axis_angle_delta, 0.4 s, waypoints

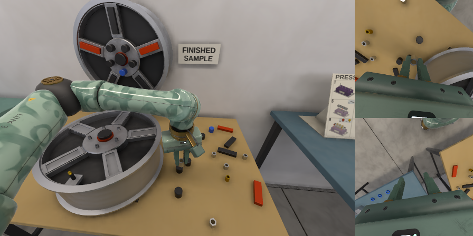R 391 -421 282, 1 0 -100, 0 100 0, 50. L 471 128 156, 1 0 -100, -54 84 -1, 18. Base. Head 21 34. Camera 193 32 528, 77 30 -56, 37 -93 0

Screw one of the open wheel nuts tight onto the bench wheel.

right position: 0.0 0.0 0.0
left position: -0.3 11.8 6.6; rotation: 0.00 0.01 1.00 25.5; gripper: 0.0
base: 0.0 0.0 0.0
head: 0.1 0.1
